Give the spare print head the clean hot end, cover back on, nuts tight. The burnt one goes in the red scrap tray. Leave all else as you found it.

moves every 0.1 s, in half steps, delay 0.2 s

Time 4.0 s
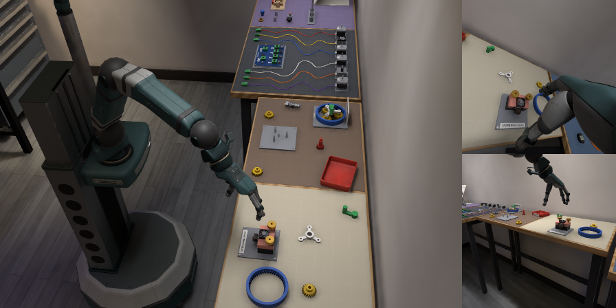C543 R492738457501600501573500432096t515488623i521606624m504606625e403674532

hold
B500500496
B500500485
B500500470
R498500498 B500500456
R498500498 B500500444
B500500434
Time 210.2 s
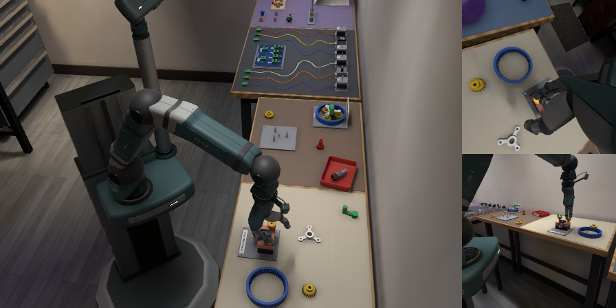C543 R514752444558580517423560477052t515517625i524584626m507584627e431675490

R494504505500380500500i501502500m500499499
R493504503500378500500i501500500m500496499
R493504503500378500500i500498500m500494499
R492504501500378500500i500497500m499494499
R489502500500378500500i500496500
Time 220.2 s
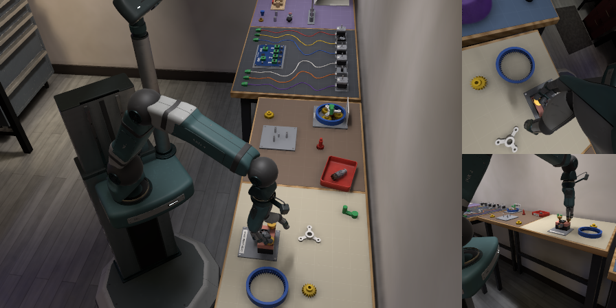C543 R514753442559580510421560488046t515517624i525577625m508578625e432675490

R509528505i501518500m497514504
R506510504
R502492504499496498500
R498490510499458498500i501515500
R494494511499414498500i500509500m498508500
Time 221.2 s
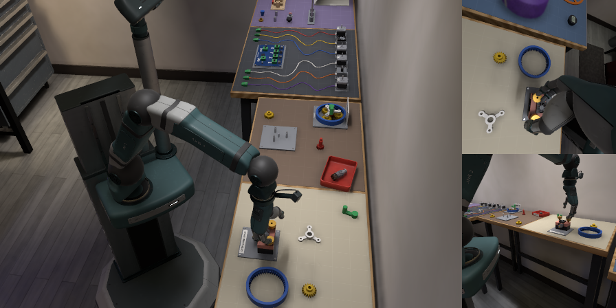C543 R512750448528580553462560430056t515517624i525589626m505586627e431675489

R491498515500386500500i499492500
R493498514500388500500i500495500
R495498513500388500500
R494498511500386500500
R495498509500386500500
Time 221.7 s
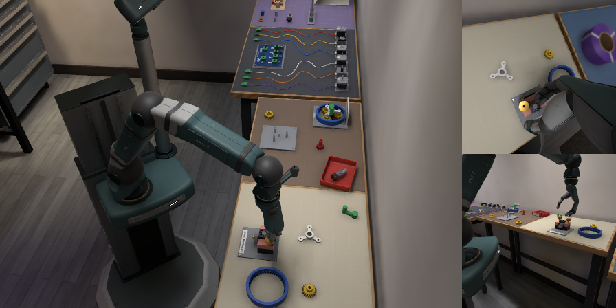C543 R508750452469580551542560432046t515517625i524578626m506578625e434676488

R497502508500388500500
R499502507500388500500
R501500506500388500500
R502502505500388500500
R504502505500388500500
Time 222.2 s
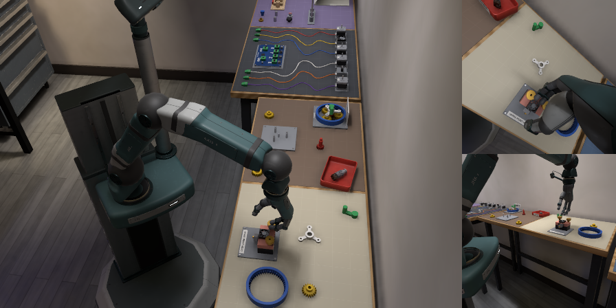C543 R506749452440580499580560501046t515517625i524578626m506578625e437677490

R506502504500388500500
R508502503500386500500
R509504500500386500500
R509506500500386500500
R509504500501396502500
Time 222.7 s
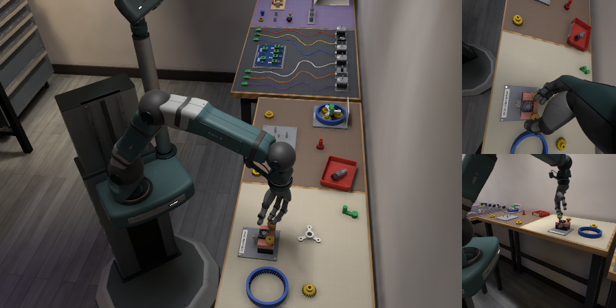C543 R509750451471580447539560570046t515517625i524578626m506578625e437676493

R504502500501434502500
hold
R502500499500496500500
hold
hold
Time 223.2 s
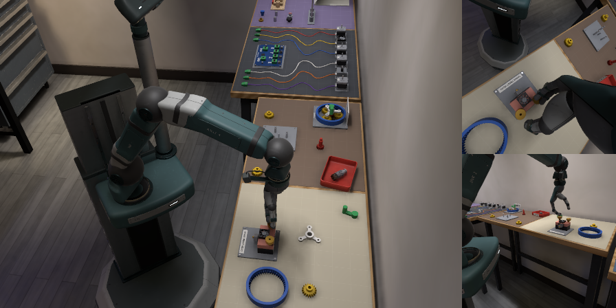C543 R512751450499580440501560580046t515517625i524578626m506578625e436676494

R498506501
R498510501
R500512500
R501512497
R500514496
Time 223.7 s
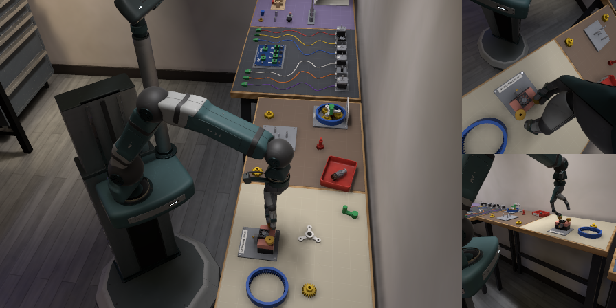C543 R512752451499580440501560580046t515517625i524577626m506578625e436676494

R499518494500508500500
R496518495500550500500
R491516495500596500500i500504500
R488514497500618500500i500506501m500504502
R487514499500622500500i500507501m500505502
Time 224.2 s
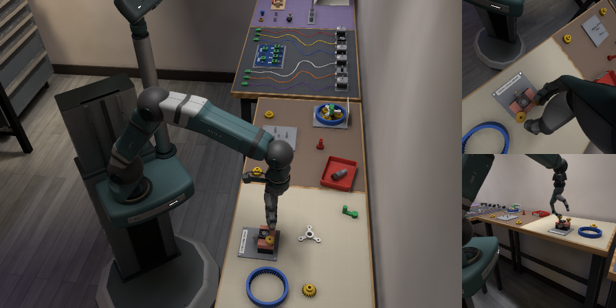C543 R510753452479580444528560575042t515517625i524573625m506574624e437677493

R487514501500624500500i500508501
R489514505501624502500m501506503
R492514506501624502500i500509501
R493514508501622502500i501509501m501507503
R495514509501624502500i501510501
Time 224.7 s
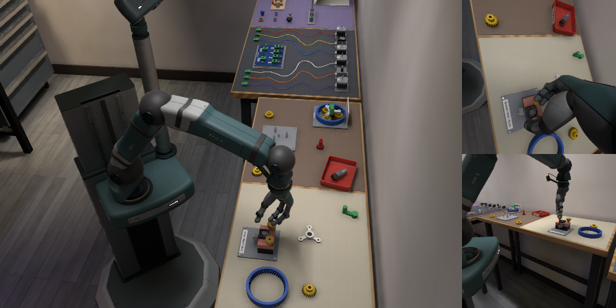C543 R507753455442580487579560517042t515517625i523574625m506574624e437677491

R498514510503624503500i501510501m501508502
R502514510503624503500i500511501m501509502
R505514511503624503500
R507516510503624503500i500512501m501509502
R510516508503622503500m501509502
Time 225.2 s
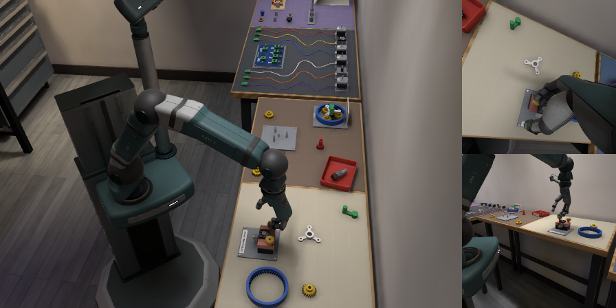C543 R509753460470581550543559432044t515517625i523575625m506576625e433675492

R511516506503622503500i501512500
R512516503503624503500m502509502
R513518499503624503500i501512500
R512518497503622503500m502509502
R511518495501622502500i501512501
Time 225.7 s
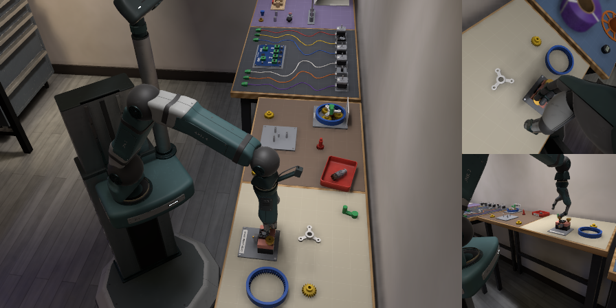C543 R514753460527580554466560428045t515517625i524577625m506577625e430673494

R509518491501614502500
R506518495501574502500
Rm501509502
R504518500500506500500
hold
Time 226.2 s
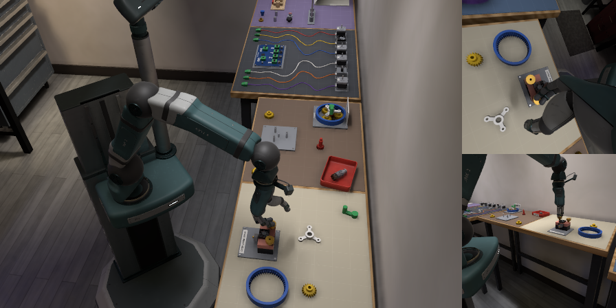C543 R517753457558580515423560480045t515517625i524576625m507577625e430673495

Ri501513500
R504516500
R503504501
R500494500500492500500
R497494503499452498500
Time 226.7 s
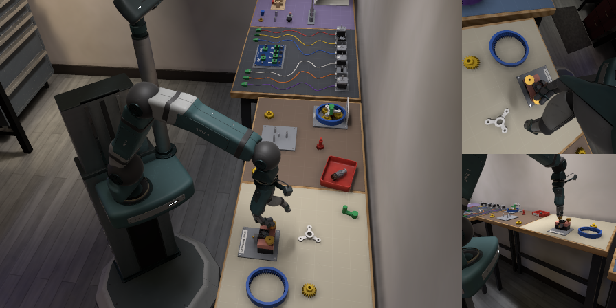C543 R517752457558580514422560481047t515517625i524578625m507579626e430673495

R494498505499406498500i500508500m500504501
R492502506500382500500i500504500m500501500
R492502506500378500500i500502500m500499500
R491502504500378500500i501500500m500497499
R490502502500378500500i501498501m499495499
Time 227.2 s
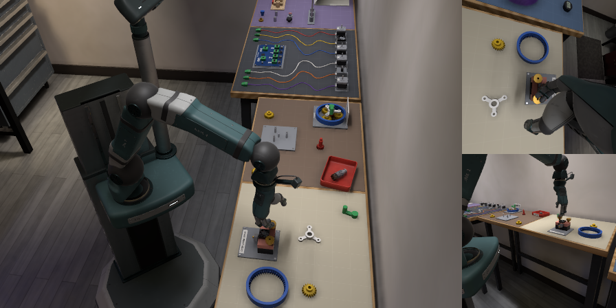C543 R514751460531580552458560432053t515517624i524585626m507584627e430673494

R491502500500378500500i501497501m499495499
R490502498499378498500i500496500m499496499
R489502496499378498500i500496500
R489500494500378500500i500496500
R492500493500378500500i500497500
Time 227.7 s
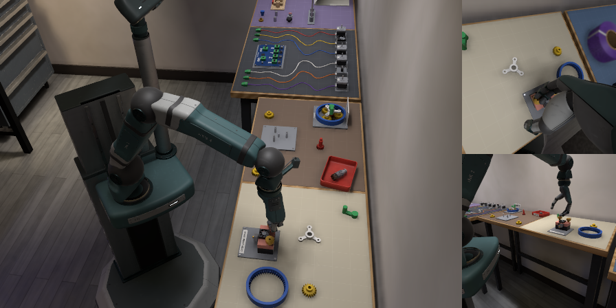C543 R510751460473580554536560429048t515517624i524581626m506578626e433675492

R496502491500378500500i500498499
R498500490500378500500
R498500490500380500500
R500500489500378500500
R502500490500380500500
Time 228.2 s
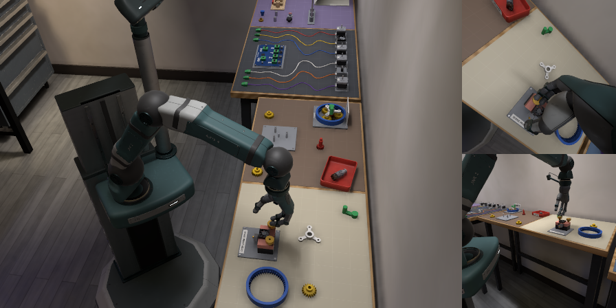C543 R507751456440580499580560501046t515517625i524577625m506578625e437677491

R507500490501380502500
R507500492501378502500
R508500494500378500500
R509500496500378500500
R511500500500378500500
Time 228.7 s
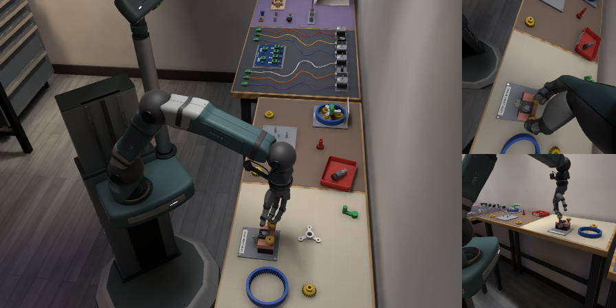C543 R510751451480580443526560575046t515517625i524578625m506578625e437676493

R512502501500386500500
R506514499500428500500
R503522497500482500500
R498520496500546500500
R493516494500596500500
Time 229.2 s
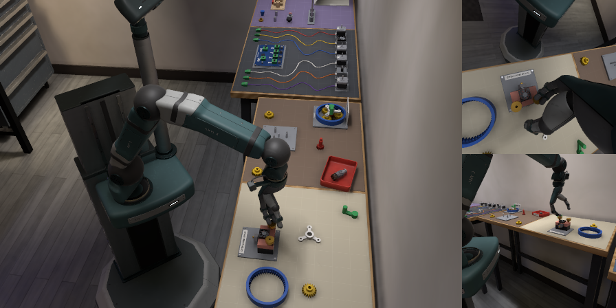C543 R514753451525580445467560573044t515517625i524576625m506576625e434675495

R490514493500618500500m501504502
R489514494500624500500i500506502m501505502
R488512497500626500500i500507502m501506502
R488514499500624500500m501507503
R488514503500624500500i500508501m501507502
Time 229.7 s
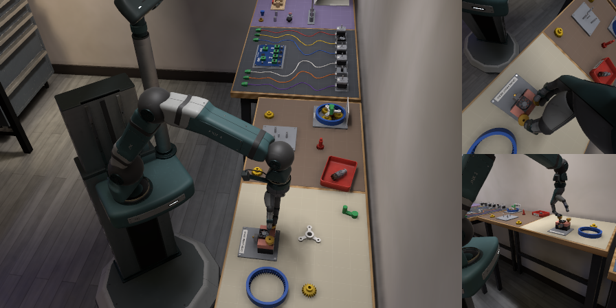C543 R509753452467580449543560567042t515517625i523573625m506574624e438677493

R489514505501624502500i500509501m501507502
R493514508501624502500i501510501m501508502
R493516510501626502500i501510501
R496514511501626502500i501511501m501508503
R500516511503624503500i501512501m501508503
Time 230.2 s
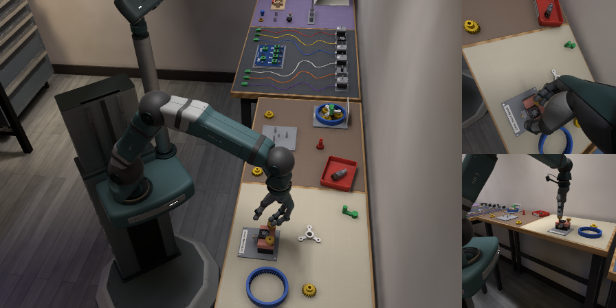C543 R507753456441581506580559490043t515517625i523574625m506575625e436677491

R502516510503624503500i501512500m501509502
R505516511503624503500i501513500m501509502
R509516509503624503500m501510502
R511516506503624503500i501513500
R512516503503624503500
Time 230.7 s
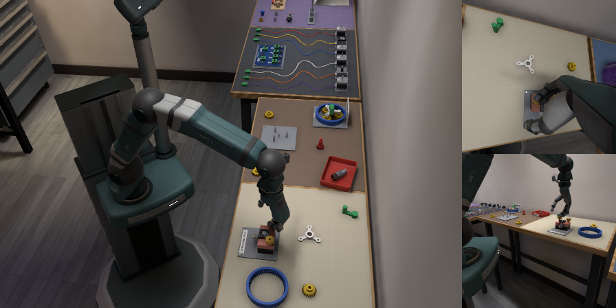C543 R510753460481581556528559424044t515517625i524576625m506576625e432674492

R514516502503626503500i501513500m501510502
R512516497503624503500
R513518494503624503500m501510502
R510518493501624502500
R509518491501616502500i501513501m501510502
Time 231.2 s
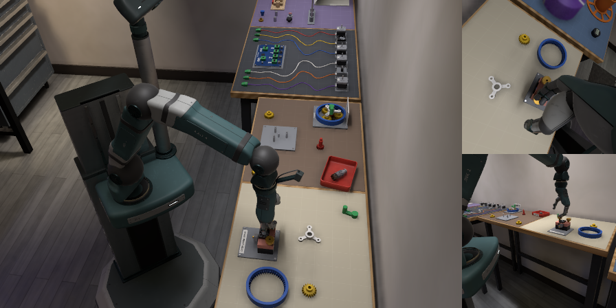C543 R515753459543580542444560443045t515517625i524577625m506577625e430673495

R506518495501574502500
R504518498501530502500m501511502
hold
hold
R502504499
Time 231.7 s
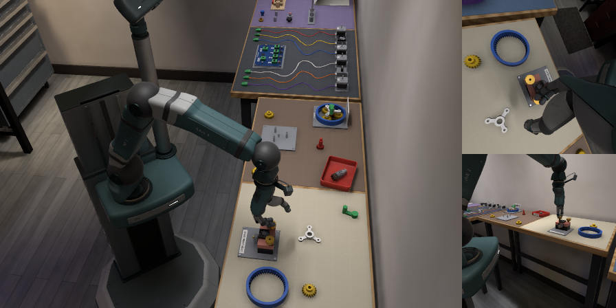C543 R517753457558580515422560481045t515517625i524576625m507577625e430673495

R500494500500494500500m501510503
R495494502499452498500
R492498506499408498500m500505501
R492502506500384500500i500505500m500502500
R494504505500378500500i500502500m500500499
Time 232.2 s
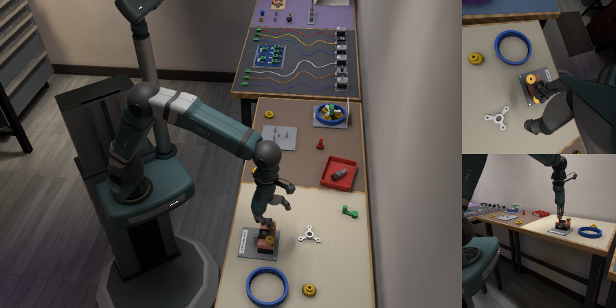C543 R516751458553580528429560463052t515517625i524584626m507584628e429673495

R493504503500378500500i501500500m500498499
R493504503500378500500i501499500m499495499
R491504500500378500500i501497500m499494499
R490502498500378500500i501497500
R489502496500378500500i500496500m500497499
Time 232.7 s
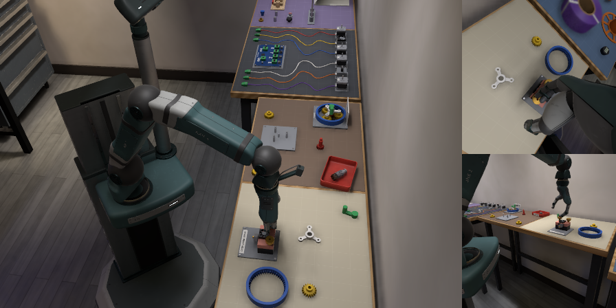C543 R511751460492580560510560421050t515517624i524583626m506580626e432674492

R491500495500378500500i500496500
R492500493500380500500i499496500
R493500490500380500500
R497500488500378500500
R500500489500378500500
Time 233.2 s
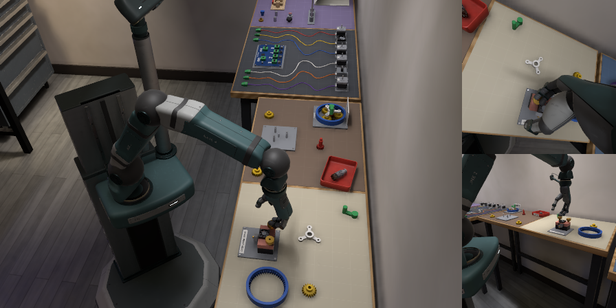C543 R507752457443580519576560474046t515517625i524578626m506578625e436677491

R502500490500378500500
R502500490500380500500
R505500491500380500500
R507500492500378500500
R508500494500378500500
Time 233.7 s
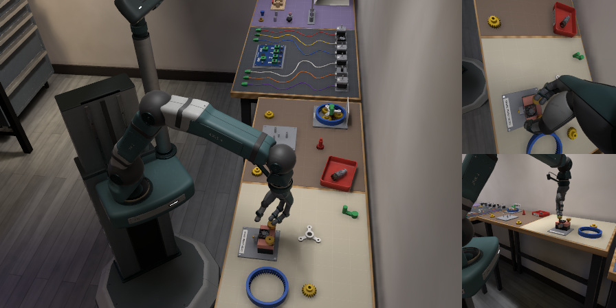C543 R508752452453580462562560550046t515517625i524578626m506578625e437677492

R509500496500378500500
R511500500500380500500
R511502500500386500500
R506514499500428500500
R503524497500482500500
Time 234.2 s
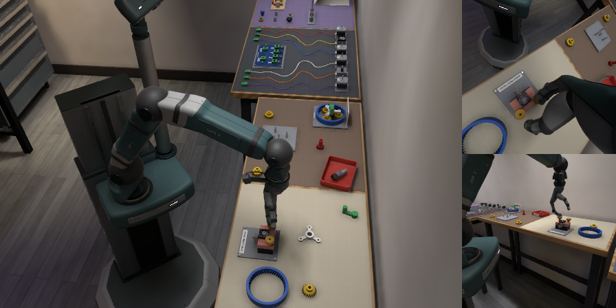C543 R513752451519580443475560576046t515517625i524578626m506578625e434675495

R498520496500544500500
R494516492500594500500i501503500
R492514493500620500500m500504501
R489514494500624500500i501506501m500504502
R488514497500624500500i501507501m500505502
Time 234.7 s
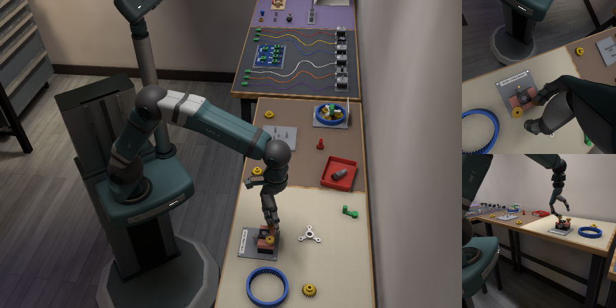C543 R512753451499580440501560580042t515517625i523573625m506574624e436676494

R487514499500624500500i501507501m500506502
R488514503500626500500i502508501m500507502
R489514505501626502500i502509501
R492514506501624502500m500507503
R493514510501624502500i502509501m500508503
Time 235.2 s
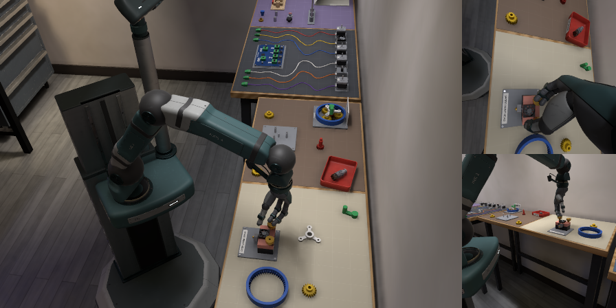C543 R508753454446580474573560534043t515517625i523574625m506575624e438677491

R496514511501624502500i502510501
R499516512503626503500i502510501m500509502
R502516510503624503500i502510501
R505516511503624503500i502511501m500509502
R509516509503624503500m500510502
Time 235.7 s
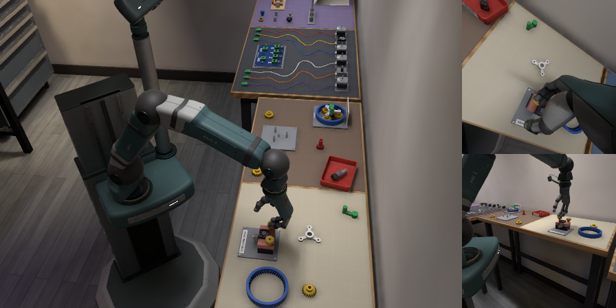C543 R508753459459581542558559443043t515517625i524575625m506575625e434675491

R510516508503624503500i502512501
R513516505503624503500m500510502
R514516502503624503500m500510502
R513518499503624503500
R514518496503624503500i502512500m500510502
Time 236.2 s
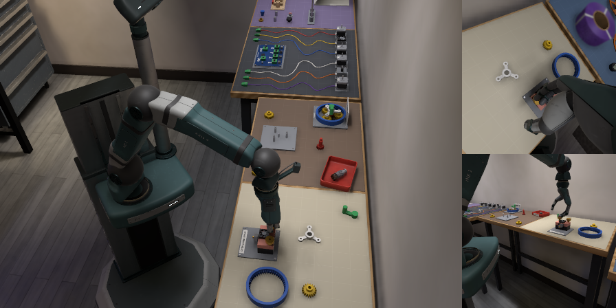C543 R513753460514580558483560422045t515517625i523576625m506576625e430673494

R512518492503624503500
R509518491501616502500
R506518495501576502500
hold
Ri502512501
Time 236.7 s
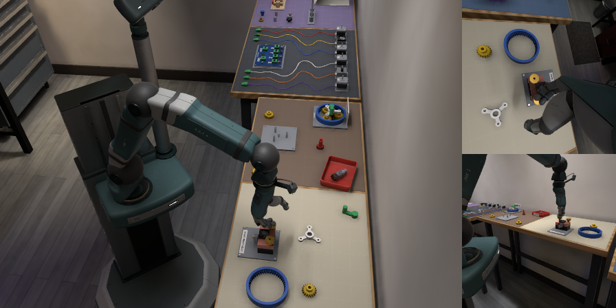C543 R517753457558580518424560476045t515517625i524577625m506577625e430673495

R504518500500502500500m500510502
R503516501
R502506499
R500494500500494500500
R497494503500452500500i502512500
R494498505499406498500i502509500
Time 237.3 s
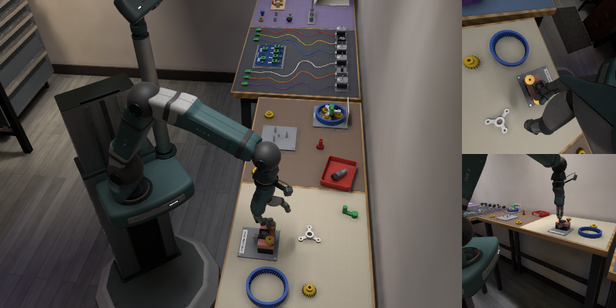C543 R517752457558580515422560480047t515517625i524579626m507579626e430673495

R492502506499384498500i501505500m500502500
R492502506500380500500i501503500m500499500
R493504503500378500500i501501499m500497499
R492504501500378500500i500499499m500494499
R491504500500378500500i500497500m500494499
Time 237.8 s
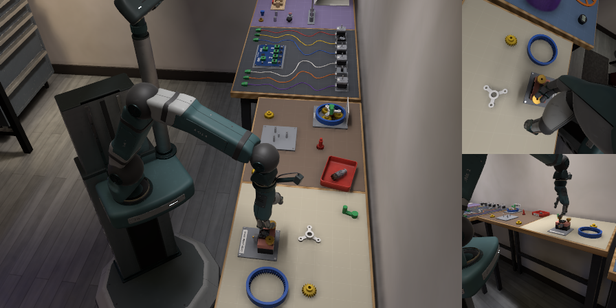C543 R514751460525580555466560428053t515517624i525585626m506585627e430673494

R490502498500378500500i500497500
R489500496500380500500i500496500m500497499
R490500493500380500500i499496500
R494500492499378498500i499496500
R494502492500378500500
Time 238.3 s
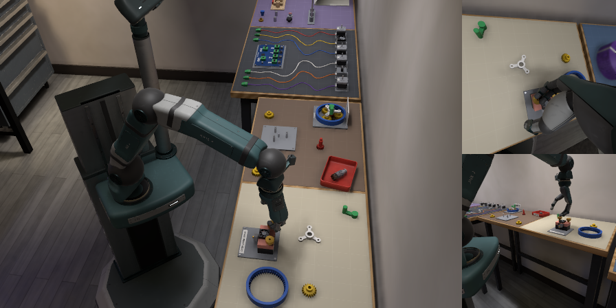C543 R508752459457580542557560444047t515517625i525580625m506577625e435676491

R496500491500378500500
R498500490500378500500
R501500488500380500500
R504500489500378500500
R507500490500378500500
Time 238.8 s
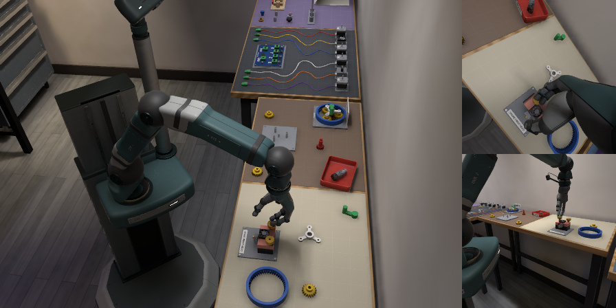C543 R507752454444580480575560527046t515517625i524578625m506577625e437677491

R507500492500380500500
R508500494500380500500
R509500496500378500500
R511500500500378500500
R509502500500386500500
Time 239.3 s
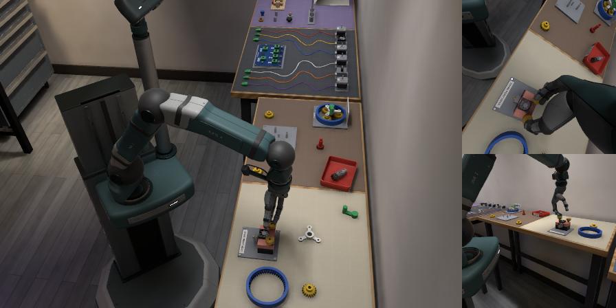C543 R511752451494580440509560579046t515517625i524577625m506577625e436676494

R506514499501428502500
R503524497501482502500
R498520496500546500500
R494516492499596498500m500502501
R492514493500618500500i500505501m500504502
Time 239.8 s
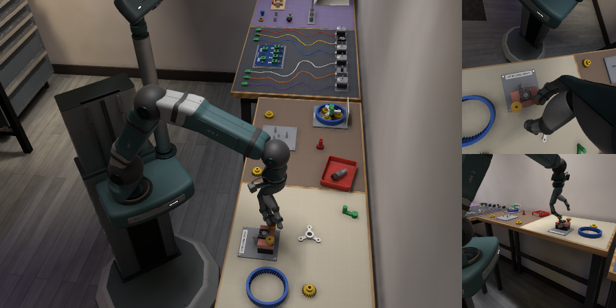C543 R513754451517580442477560576042t515517625i524573625m506574624e435675495

R490514493500624500500i500506501m500505502
R489514496500624500500i501507501
R488514499500624500500i501507501m500506502
R490514502500624500500i501508501m500507503
R489514505500626500500i501509501
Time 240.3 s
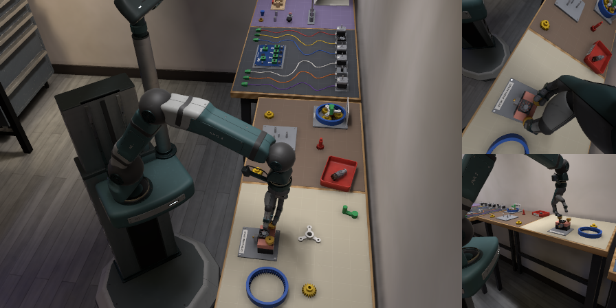C543 R508754453457580458557560556042t515517625i523574625m506574624e438677492

R492514506500624500500m500508503
R493514510501626502500i501510501
R498516510503626503500i501510501m500509502
R500516509503624503500i501510501
R502516510503624503500i501511501m501509502
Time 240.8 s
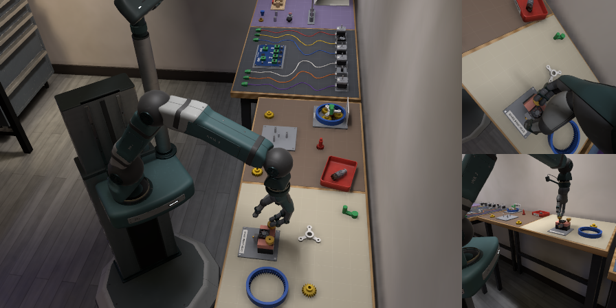C543 R507753457443581513579559481043t515517625i523575625m506575625e436677491

R504516509503624503500m501510502
R508516507503624503500i501512501
R510516507503624503500m501510502
R511516504503624503500i501512501m501510502
R512516503503624503500i501512501m501510502
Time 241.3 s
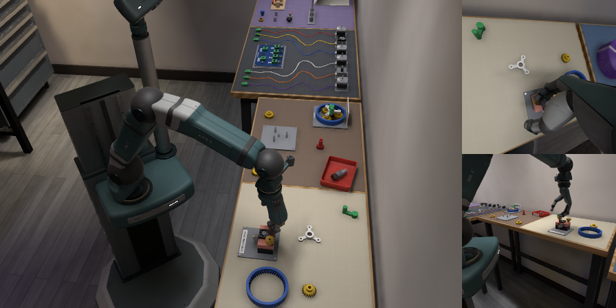C543 R511753460494581559510559420044t515517625i524576625m506576625e431674493

R513518499503626503500
R511518495503624503500i501512500m500510502
R510518493503624503500
R509518491501616502500i502513500
R506518495501576502500
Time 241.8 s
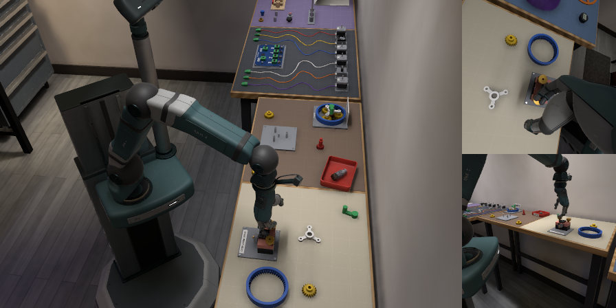C543 R516753459547580538439561449045t515517625i524576626m507577625e429673495

hold
hold
R503518501500502500500
R503516501
R503506501i501513500
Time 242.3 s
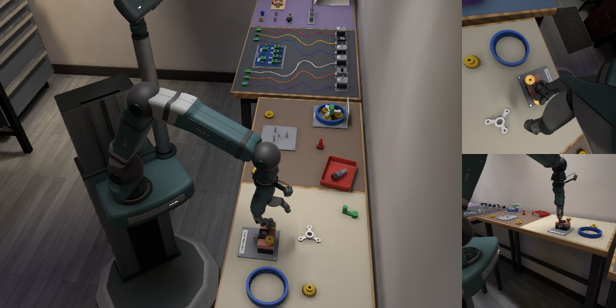C543 R517753457558580515423560481045t515517625i524577625m507577625e430673495

R500494500500494500500
R495494504500452500500i501512500m500508502
R492498506500408500500m500505501
R492502506500384500500i501504500m500501501
R494502505499380498500i501502500m500499500
R493504503499380498500i501500500m500498499
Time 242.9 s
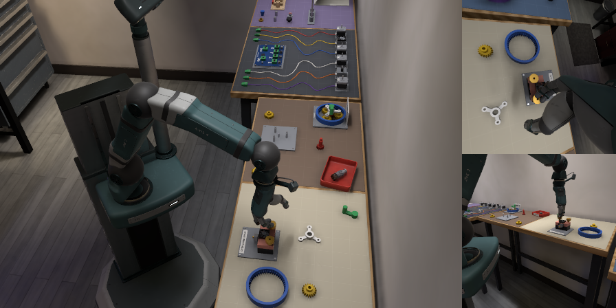C543 R515752459541580544445560442053t515517624i524585626m507585627e429673495

R492504501500378500500i500498500m500496499
R491504500500378500500i500497500m500495498
R491502500500378500500i500496500m500495499
R489500496500378500500i500496500
R490500493500378500500i500496500
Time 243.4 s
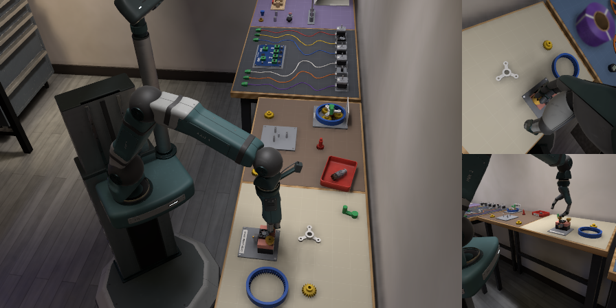C543 R511752460486580559519560422050t515517624i524583626m506580626e433675492

R492500493500378500500i500497500
R494502492500378500500
R498500490500378500500i499498500
R498500490500378500500
R500500489500378500500
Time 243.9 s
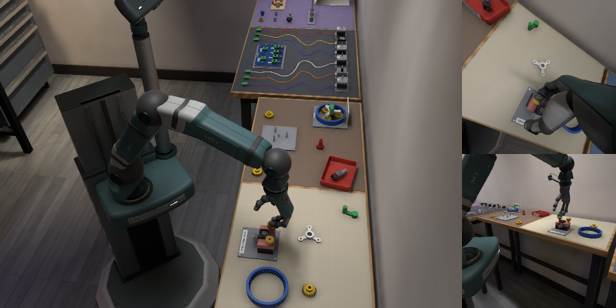C543 R507752457441580513578560483046t515517625i524578626m506577626e437677491

R501500488500380500500
R507500490500380500500
R507500492500378500500
R508500494500378500500
R509500496500378500500
